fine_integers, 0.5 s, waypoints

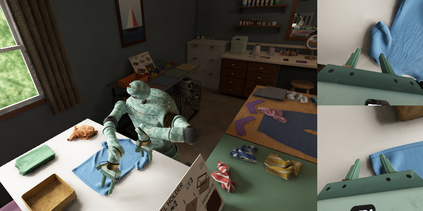R 695 142 41, 54 0 -84, 1 -100 1, 55. L 398 183 49, -1 1 -100, 0 -100 -1, 55. Base. Camera 1036 811 920, -69 -54 -49, -59 80 -6
69471,14179,4130,30112,143,8746,5508,39825,18289,4946,-31359,71,144,5511,0,0,0

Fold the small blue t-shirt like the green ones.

69826,13696,1530,30116,149,8738,5508,39825,18289,1146,-31356,80,148,5511,9,18,-2
